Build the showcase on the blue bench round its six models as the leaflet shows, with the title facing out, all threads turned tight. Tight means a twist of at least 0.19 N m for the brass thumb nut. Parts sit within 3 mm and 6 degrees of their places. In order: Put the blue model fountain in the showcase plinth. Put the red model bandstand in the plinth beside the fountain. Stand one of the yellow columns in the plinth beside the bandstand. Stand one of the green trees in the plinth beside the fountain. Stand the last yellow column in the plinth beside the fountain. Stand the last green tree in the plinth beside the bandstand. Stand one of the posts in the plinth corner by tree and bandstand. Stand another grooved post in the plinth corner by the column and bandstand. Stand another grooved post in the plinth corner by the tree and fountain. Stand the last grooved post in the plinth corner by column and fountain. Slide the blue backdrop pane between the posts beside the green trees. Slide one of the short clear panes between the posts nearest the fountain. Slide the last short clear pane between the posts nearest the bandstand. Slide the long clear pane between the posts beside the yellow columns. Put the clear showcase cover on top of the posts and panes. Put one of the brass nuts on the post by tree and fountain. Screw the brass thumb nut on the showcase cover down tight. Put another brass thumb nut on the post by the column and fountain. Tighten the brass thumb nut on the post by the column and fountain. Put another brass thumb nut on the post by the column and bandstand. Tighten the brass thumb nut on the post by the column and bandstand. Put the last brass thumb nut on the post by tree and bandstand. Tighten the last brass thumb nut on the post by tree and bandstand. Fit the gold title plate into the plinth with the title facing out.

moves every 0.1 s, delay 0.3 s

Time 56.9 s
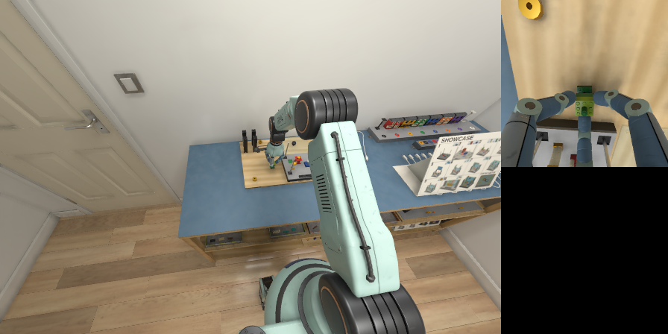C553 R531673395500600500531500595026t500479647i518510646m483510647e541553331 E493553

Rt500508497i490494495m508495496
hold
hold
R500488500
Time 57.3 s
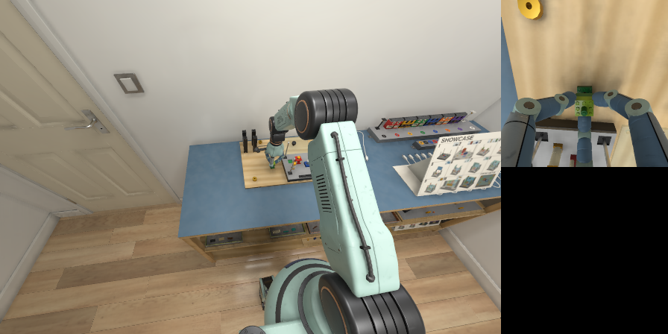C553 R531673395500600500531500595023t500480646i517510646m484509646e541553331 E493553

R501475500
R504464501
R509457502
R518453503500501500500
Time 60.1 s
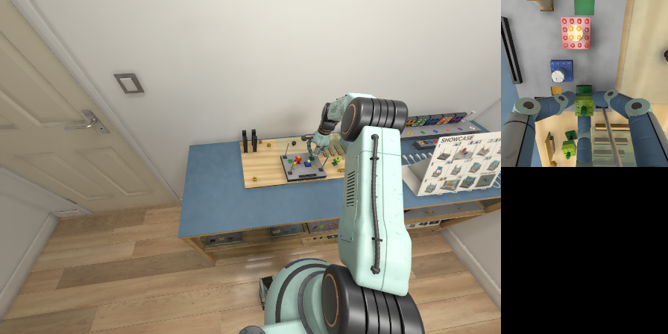C553 R588666404499600499538501592024t500479646i517510646m484509646e571559333 E493553

R500504500t500509496i490492495m508495496
R500500500t500511495i488491493m510494495
Ri487491493
hold
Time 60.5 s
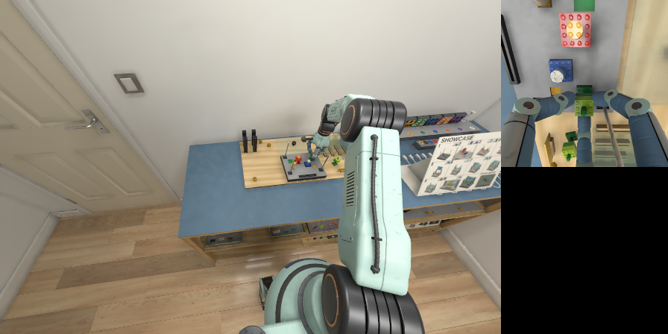C553 R588667405499600499539501592024t500479646i517509646m484509645e571560333 E493553

hold
hold
hold
R500498500
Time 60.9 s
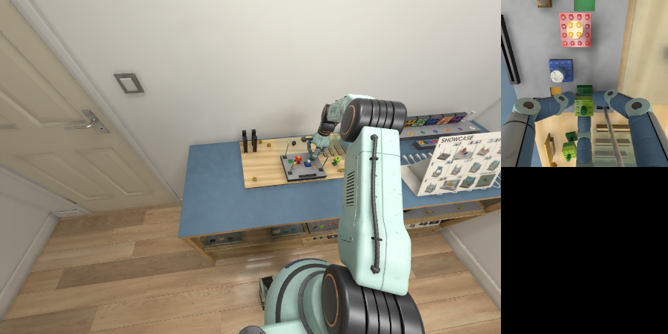C553 R588667405499600499539501592023t500479646i517509646m484509645e571560333 E493553

R500496500
R499495500
R498496500
hold
hold
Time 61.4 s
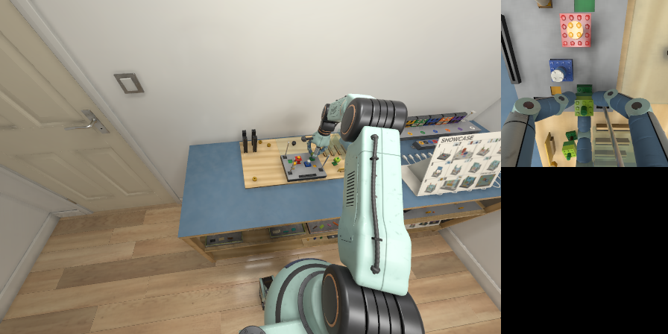C553 R588666405499600499539501592023t500479646i517509646m484509645e571559333 E493553

hold
R501501500500500501500
R502502500500501502500
R502504500499501502500
R501504500t501512495m509494496
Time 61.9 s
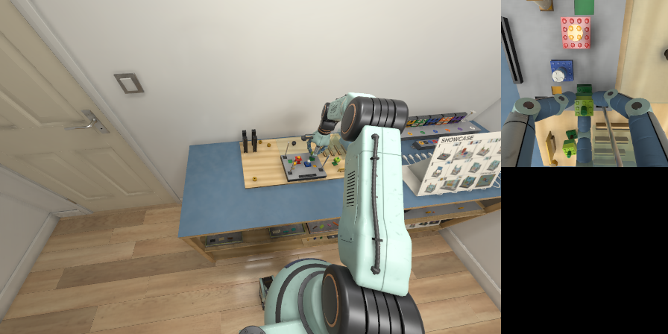C553 R587665405499600499539501592023t500479646i517509646m484509645e571559333 E493553

R501504501
R500504500
R500504500
R500504500
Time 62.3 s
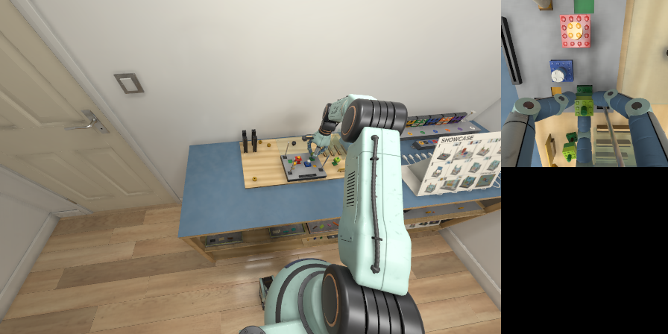C553 R588666405497600498539503592023t500479646i517509646m484509645e572561333 E493553

R500504500
R500500500t501512494i486490492
Rt501513494m510493495
Rt501513494
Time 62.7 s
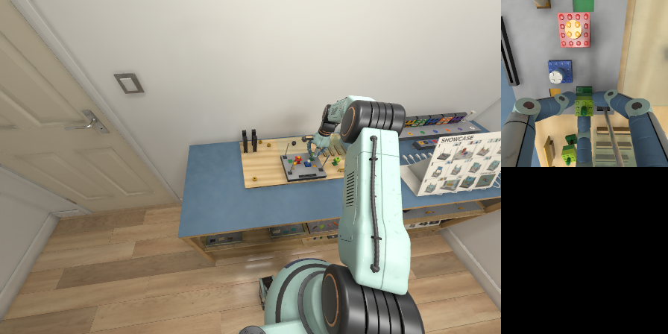C553 R588668405497600498539503592023t500480646i517509646m484509646e572561334 E493553

Rt501513494i486489492
hold
hold
Rt501510495i489492494m508495496
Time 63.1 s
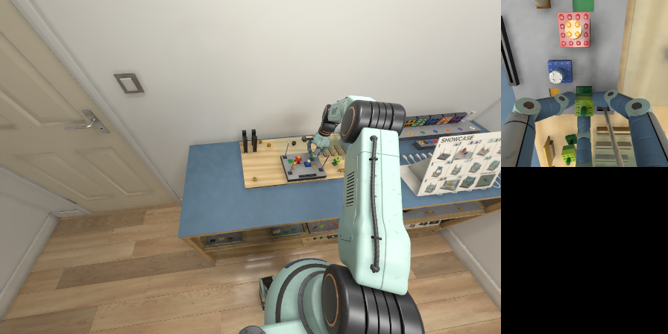C553 R588667405497600498539503592023t500480646i517510645m484508646e572561333 E493553

Rt500503499i496497498m503498499
Rt500499500i501500500m499501500
Rt500497500i503502500m497502500
Rt500497500
Rm498501500
Ri501501500m497502500
Ri502501500
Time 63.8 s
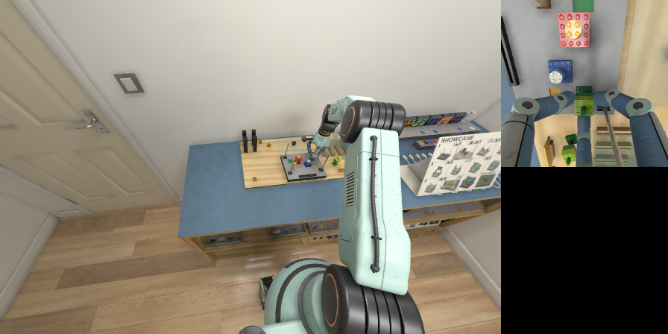C553 R588667405497600498539503592028t500477646i519511646m482510646e572561333 E493553

R500499500t500499501i502501501m497502501
R500494500
R500489500
R500486499t500499500
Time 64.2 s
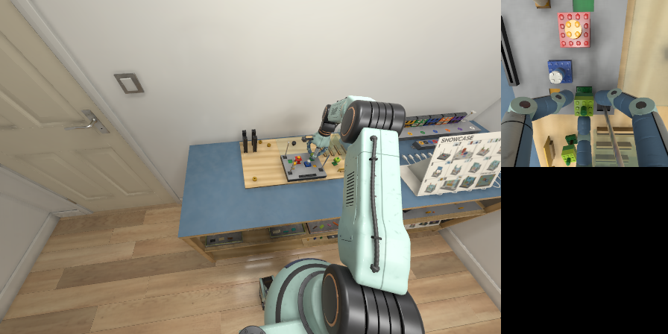C553 R588667405497600498539503592033t500475646i521512646m479512646e572561333 E493553

R500486500m500501500
R500491500
R500497500
hold
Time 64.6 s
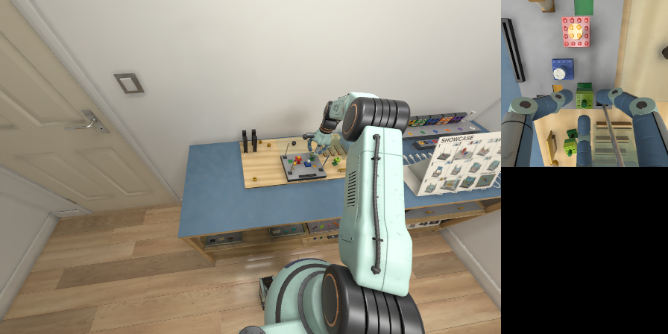C553 R588662405497600498539503592035t500474647i522513647m478512647e571558332 E493553

hold
R500488500t500503499i497498499m503498499
R501474500t500507498i492495497m508495497
R503461499500501500500t500503499i497498499m503498499
R509457498500502500500t500507498i492496497m508495497
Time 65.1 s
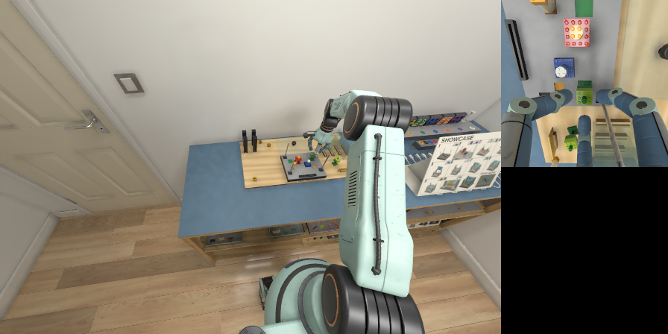C553 R588661404497600498539503592036t500474647i522513647m478513647e571556331 E493553

R528464495500505499500t500497501i504502502m496502502
R546479490500507499500
R555490488500509499500
R558497488500510499500
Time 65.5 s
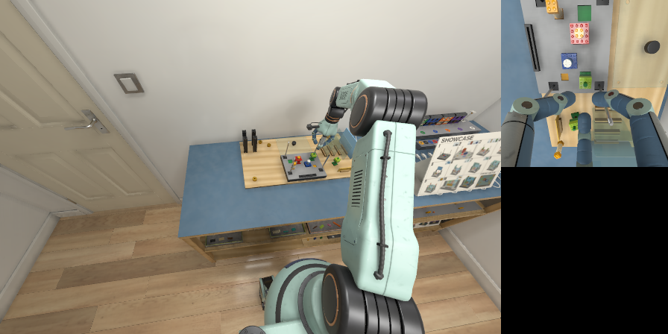C553 R591644404497600499542502591021t500480645i515509644m484509644e573549327 E493553

R559501487500510499500
R559501488500510499500
R558504488500509499500
R557509488500509498500
